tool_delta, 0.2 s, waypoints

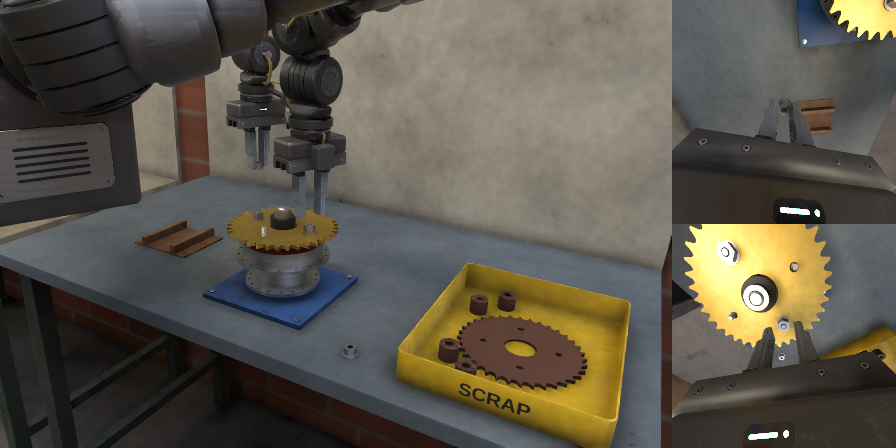R -34 306 851, 0 100 0, 79 0 61, 28. L -150 287 1077, 0 100 -1, -75 0 -67, 16. Base. Camera 471, 1 36 93, 100 -3 0

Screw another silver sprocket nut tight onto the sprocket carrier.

R465491476500500458500 L569509498500499465484 B500500500
